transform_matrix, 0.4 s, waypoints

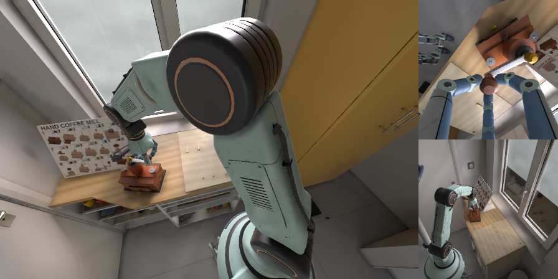R 445 243 235, 6 6 -100, 100 -4 6, 26, tips 0 -20 146, 19 11 146, -19 11 146. Base. Camera 37 172 733, 57 -31 -76, -48 -88 0
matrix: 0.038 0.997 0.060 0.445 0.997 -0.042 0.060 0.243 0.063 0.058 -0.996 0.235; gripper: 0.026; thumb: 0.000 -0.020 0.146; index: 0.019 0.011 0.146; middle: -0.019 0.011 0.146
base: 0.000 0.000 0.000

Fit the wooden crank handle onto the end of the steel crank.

matrix: 0.038 0.997 0.061 0.445 0.997 -0.042 0.061 0.243 0.063 0.058 -0.996 0.229; gripper: 0.012; thumb: 0.000 -0.008 0.141; index: 0.004 0.002 0.138; middle: -0.004 0.003 0.138
